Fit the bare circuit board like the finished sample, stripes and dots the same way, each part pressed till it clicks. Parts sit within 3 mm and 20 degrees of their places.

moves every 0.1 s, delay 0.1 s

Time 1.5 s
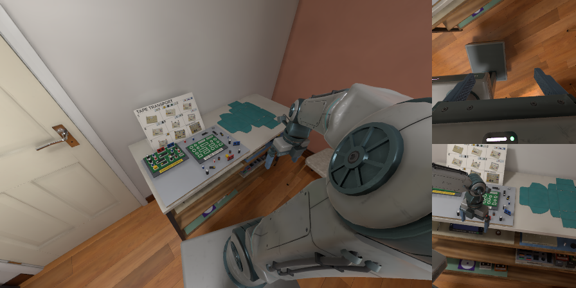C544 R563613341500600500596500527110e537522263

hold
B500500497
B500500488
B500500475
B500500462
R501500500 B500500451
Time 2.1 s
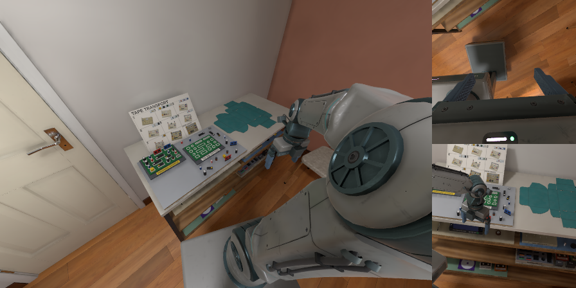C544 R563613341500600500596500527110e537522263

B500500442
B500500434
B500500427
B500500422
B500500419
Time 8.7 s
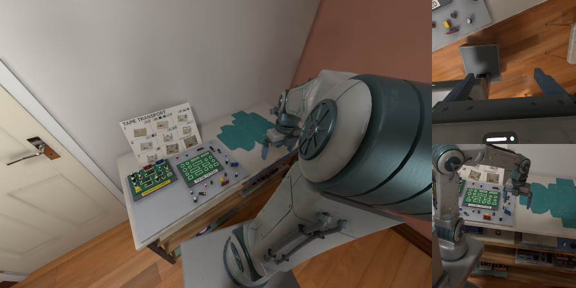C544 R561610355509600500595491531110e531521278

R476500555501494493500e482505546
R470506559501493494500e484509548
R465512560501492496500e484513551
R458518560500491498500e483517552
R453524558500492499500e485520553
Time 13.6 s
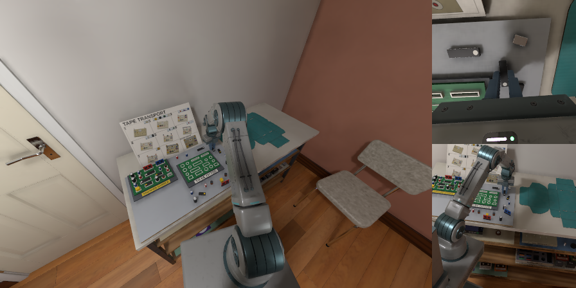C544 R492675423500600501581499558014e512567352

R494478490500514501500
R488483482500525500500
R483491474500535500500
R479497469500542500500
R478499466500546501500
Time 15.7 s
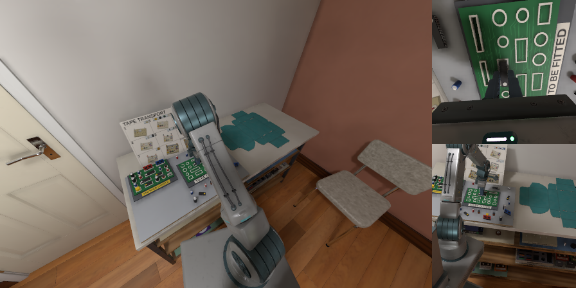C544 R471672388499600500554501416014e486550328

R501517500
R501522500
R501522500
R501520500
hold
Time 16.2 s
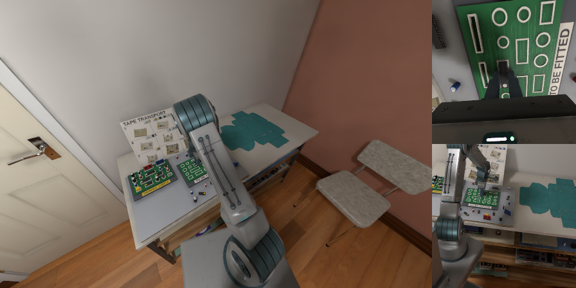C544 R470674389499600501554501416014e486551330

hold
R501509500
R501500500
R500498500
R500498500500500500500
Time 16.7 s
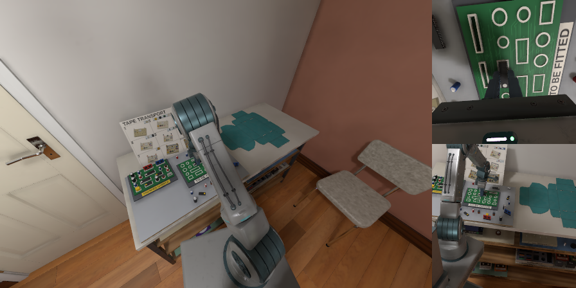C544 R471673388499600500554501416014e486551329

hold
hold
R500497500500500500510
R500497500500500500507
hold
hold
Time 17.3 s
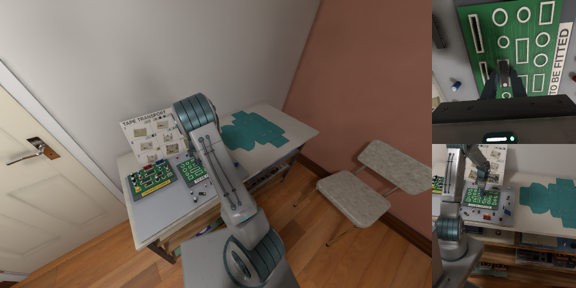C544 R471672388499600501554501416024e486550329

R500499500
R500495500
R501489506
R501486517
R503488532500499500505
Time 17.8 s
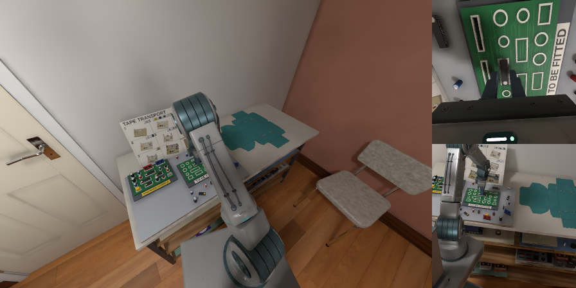C544 R471670389499600501554501416021e487550328

R504493546
R505497553
R505501555500499500500
R504503548500499500500
R502504535500499500500
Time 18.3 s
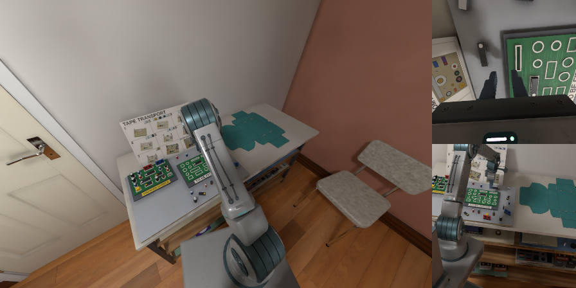C544 R472667412499600500555501417026e488560340

R501503521
R500502509
hold
hold
hold
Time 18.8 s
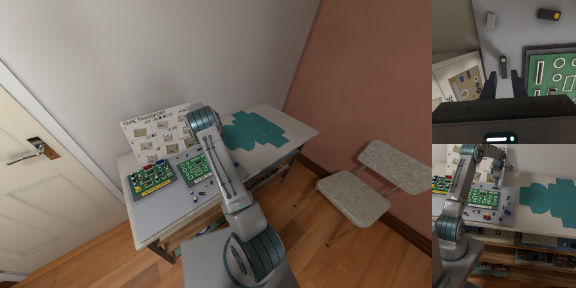C544 R473668423499600500556500417026e489569346

hold
R500510500
R500520500499501500500
R500523500
R499517500
R500511500
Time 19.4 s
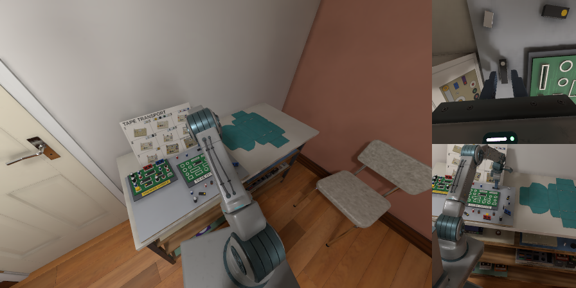C544 R473674423499600499555500417026e489572348

R500507500500500500474
hold
hold
hold
R500500500
R500494500
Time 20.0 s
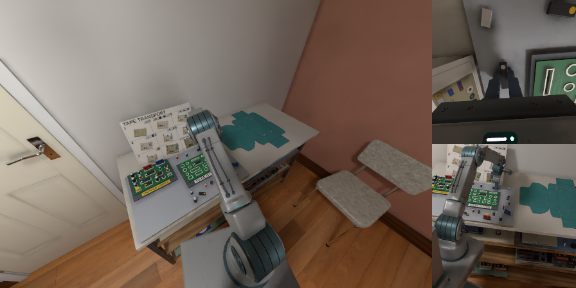C544 R473678423499600499555500417014e488574349

R500487499
R500480498500496500500
R500478496500491500500
R499483492500484500500
R499491488500477500500
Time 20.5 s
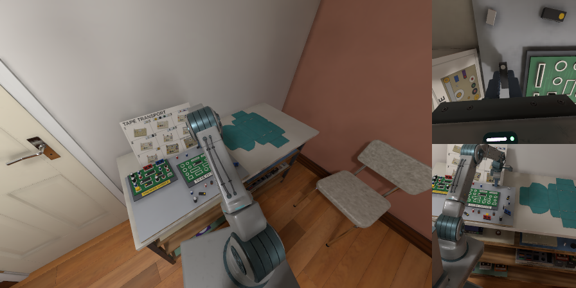C544 R473670421499600499562500422014e489570347

R498497483500469500500
R498499480500462500500
R498499477500455500500
R498500475499451500500
R497500474499449500500
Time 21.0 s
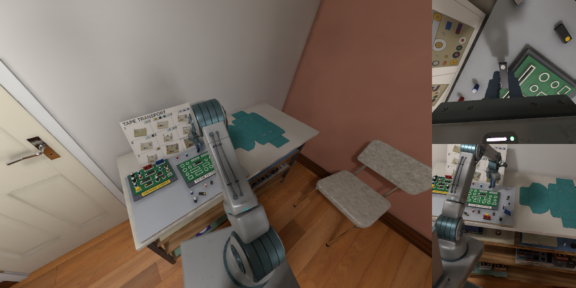C544 R471668410499600499599500487014e495559342

R497500473500448500500
R497499473500448500500
R498499474500449500500
R497500474500449500500
R497500474500448500500
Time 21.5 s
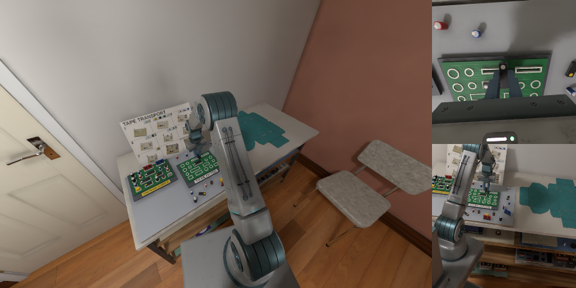C544 R470668398500600500575500566014e501553339

R498500473499448500500
R498499474499449500500
R497499475500451500500
R497499476500454501500
R498500479500460500500
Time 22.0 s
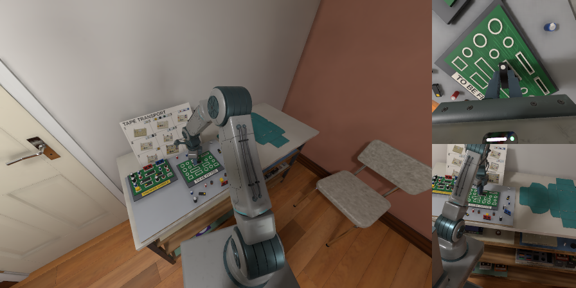C544 R469668384499600500493500600014e509547336

R499501484500467500500
R498503488500475500500
R499506491500483500500
R499507495500491500500
R500506498
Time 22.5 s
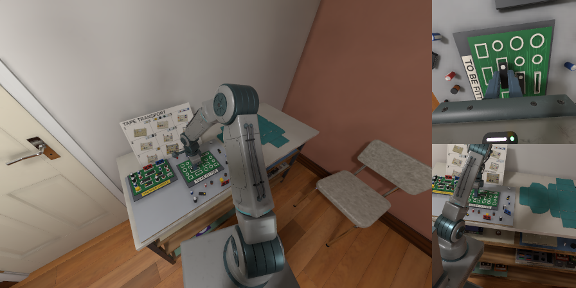C544 R468669377499600500447500585014e512546336

R500504500500499500500
hold
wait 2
R501501500
R501503501
R501508501
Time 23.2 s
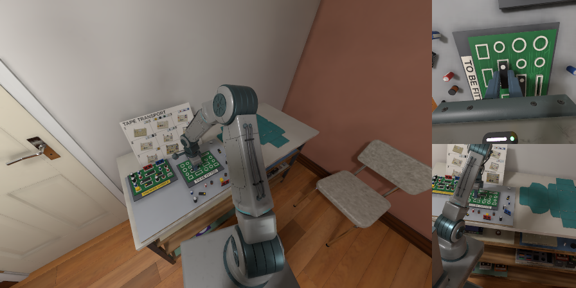C544 R468671376499600500445500584014e512547336

R500512500
R500514500
R501517500
R501518500
hold
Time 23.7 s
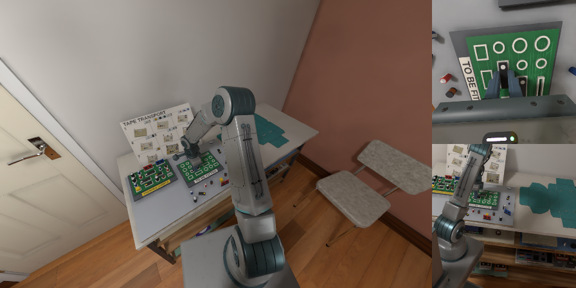C544 R468673378499600501446499584014e511548339

R501518500
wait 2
R501508500
R500500500
R500498500
R500497500
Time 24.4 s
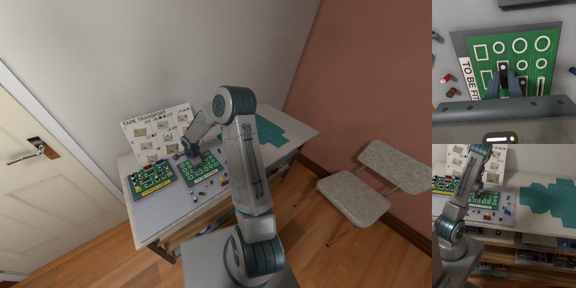C544 R468673376499600500446499584014e512548337

R500497500500500500500
hold
hold
R500497500500500500510
R500497500500500500507
hold
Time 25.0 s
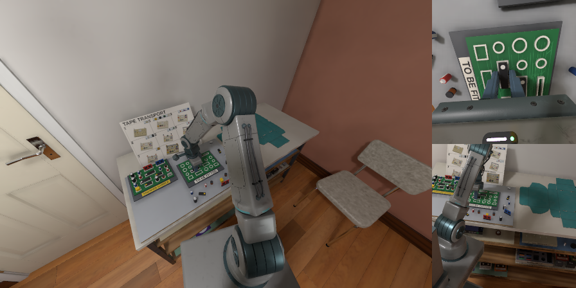C544 R468672377499600501446499584020e512547337

hold
R500499500
R500495499
R503490491500504500500
R509486476500512500500
R515487458500521500505
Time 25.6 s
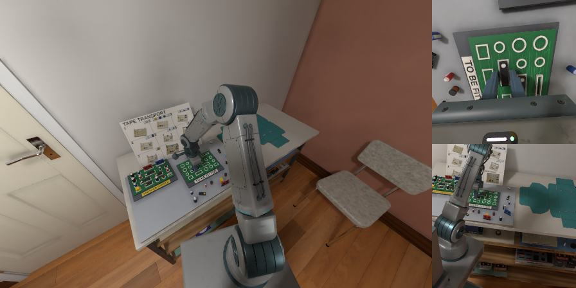C544 R469669374499600500449499586021e513543332

R520492443500528500500
R521498437499531500500
R521501439499530500500
R517503453499524500500
R510504473499514500500
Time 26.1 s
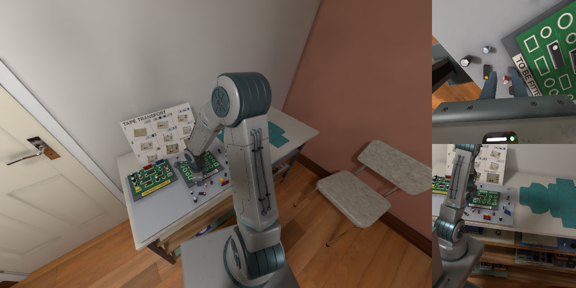C544 R478667348499600500492499600026e512532316

R504503489499506500500
hold
R501500499
hold
hold
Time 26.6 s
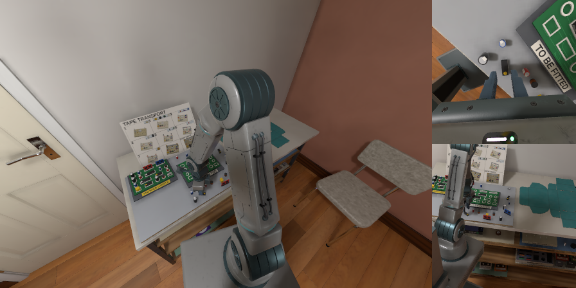C544 R481668340499600500506500600026e511531312

R500511501
R500521501
R500522502
R500517501
R501511501
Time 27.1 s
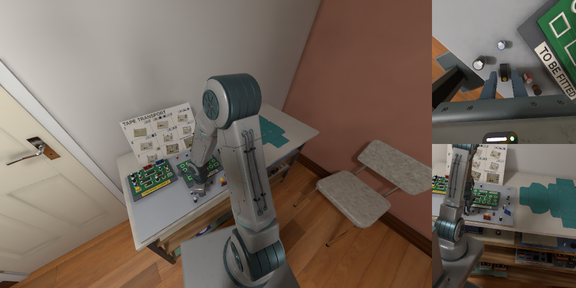C544 R481676341499600500506500600026e506535319

R500507500500500500474
R500503500
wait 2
R500500500
R500495500
R500489500
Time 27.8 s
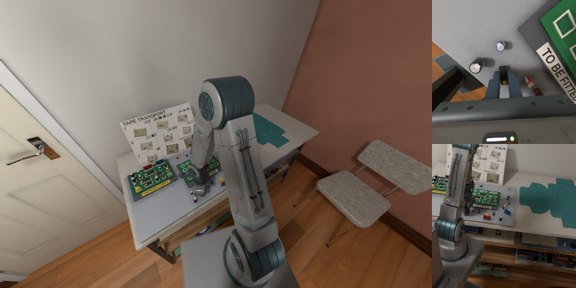C544 R481677341499600500506501600014e506536320

R501483502500504500500
R501481506500510500500
R500486512500519500500
R501493518500527500500
R502498524500536500500
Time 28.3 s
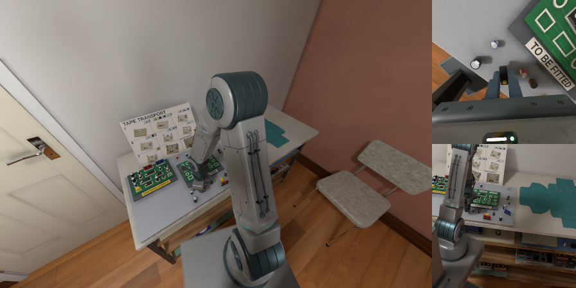C544 R481670344499600500520500598014e509533316

R502500528500544500500
R502500531500548500500
R502500532500549500500
R502500532500549500500
R502500532500550500500
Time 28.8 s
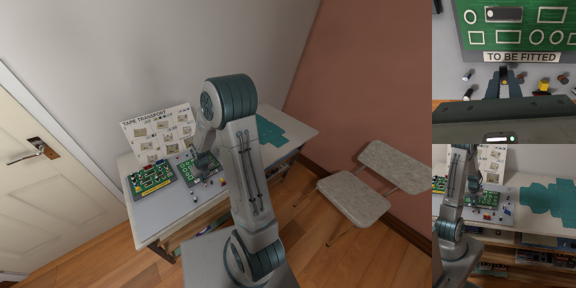C544 R482670360499600500588501547014e504536320

R502499532501550500500
R502499531501550499500
R502500531500549500500
R502500531500548500500
R503500528500544500500
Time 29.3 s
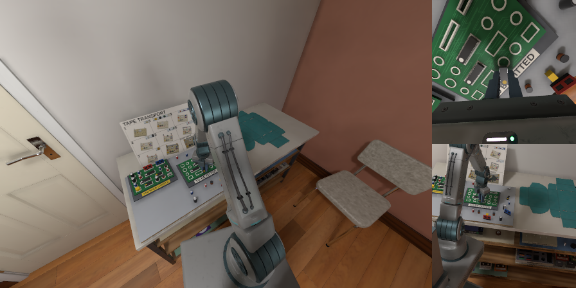C544 R483669375500600500595500467014e498541323

R502500523501537500500
R501501518501528500500
R501503513500520500500
R501504507500511500500
R500503503501505500500
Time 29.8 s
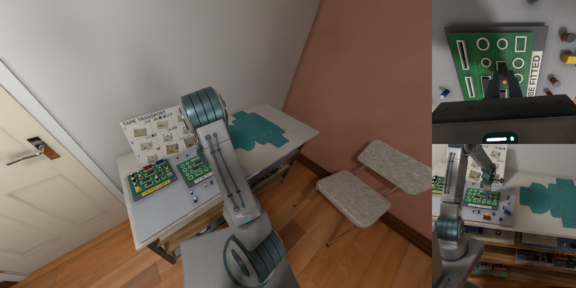C544 R484670387500600500557500418014e491547328

hold
R500501500500500500500
R500500500
hold
hold
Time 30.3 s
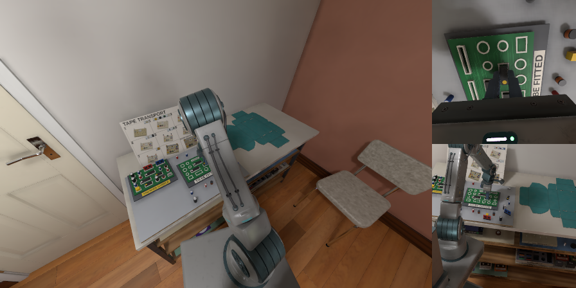C544 R484671387500600500555500416014e491547328

hold
R500502500
R500504500499501501500
R500509500
R500513500
R500514500
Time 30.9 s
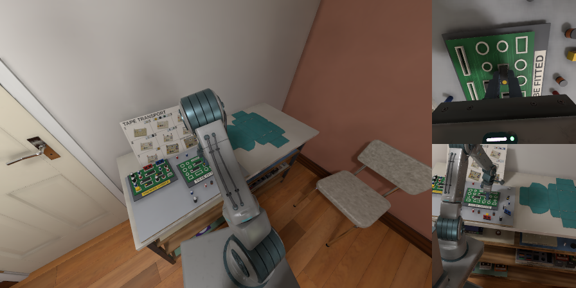C544 R484673387499600499554500416014e491548329

R500517500
R500519500
hold
hold
R500509500
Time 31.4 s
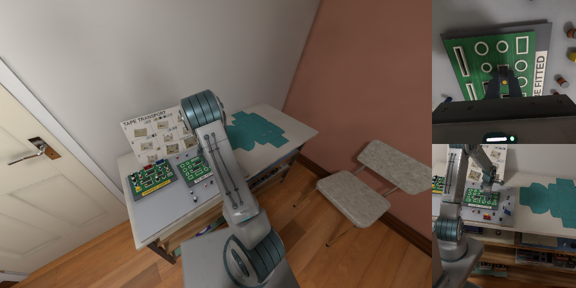C544 R483673388499600500554501416014e491549331

R500500500
R500498500500500500500
hold
hold
R501498500500500500510
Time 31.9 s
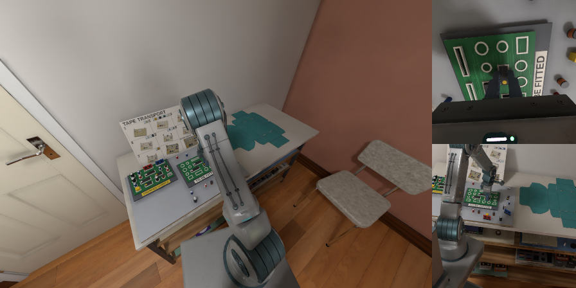C544 R484673387499600500554500416014e491548329

R501498500500500500507
hold
R499500500
R499500500
R500496499
